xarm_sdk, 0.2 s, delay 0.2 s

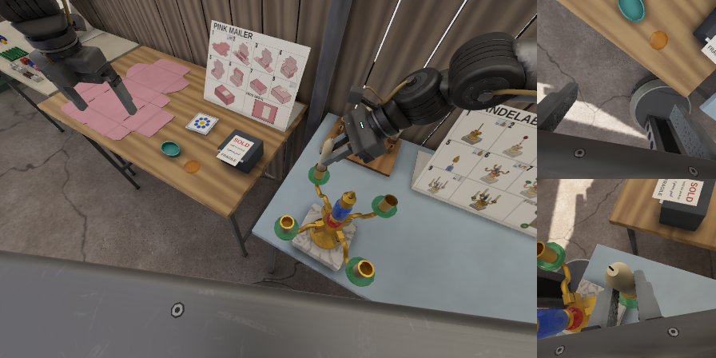R 458 -88 233, -9 63 -77, 99 13 0, 20. L 474 421 315, 0 0 -100, 0 -100 0, 110. Base. Camera 119 9 634, 54 7 -84, 12 -99 0
right.set_servo_cartesian([458.5, -87.7, 232.5, 179.9, -39.8, 97.8])
right.set_gripper_position(151)
left.set_servo_cartesian([473.8, 421.5, 314.5, -180.0, 0.0, 0.0])
left.set_gripper_position(850)
base.move(0.0, 0.0, 0.0)

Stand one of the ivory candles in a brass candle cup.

right.set_servo_cartesian([457.6, -87.8, 226.4, 179.9, -39.8, 97.9])
right.set_gripper_position(0)
left.set_servo_cartesian([474.0, 421.5, 314.5, -180.0, 0.0, 0.0])
